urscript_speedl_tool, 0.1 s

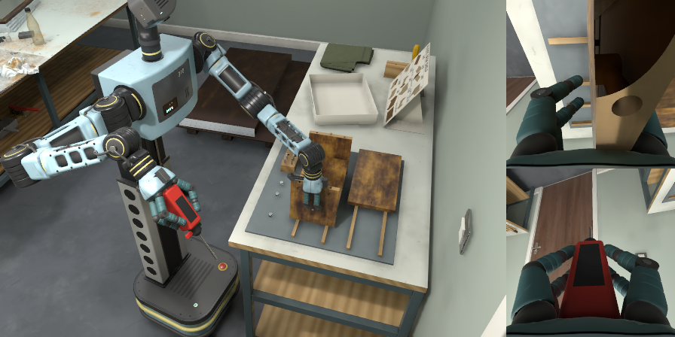R -178 767 722, 62 67 -41, 55 0 84, 35, tips 18 -27 129, 19 24 130, -19 25 130, -19 -25 130. L 192 1147 1134, 11 99 0, 34 -4 94, 23, tips 18 21 131, 19 -18 131, -19 -18 131, -19 23 132. Base. Camera 1277, -2 65 76, 100 3 0

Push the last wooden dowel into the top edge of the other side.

speedl(in_tool([0.000, 0.003, -0.002, 0.00, 0.00, 0.00]), a=5) # right
rq_move(210) # right
set_thumb([0.000, 0.000, 0.000]) # right
set_index([0.000, 0.000, 0.000]) # right
set_middle([0.000, 0.000, 0.000]) # right
set_ring([0.000, 0.000, 0.000]) # right
speedl(in_tool([-0.008, 0.003, -0.047, 0.00, 0.00, 0.00]), a=5) # left
rq_move(218) # left
set_thumb([0.000, 0.000, 0.000]) # left
set_index([0.000, 0.000, 0.000]) # left
set_middle([0.000, 0.000, 0.000]) # left
set_ring([0.000, 0.000, 0.000]) # left
set_base([0.002, 0.002, 0.01])
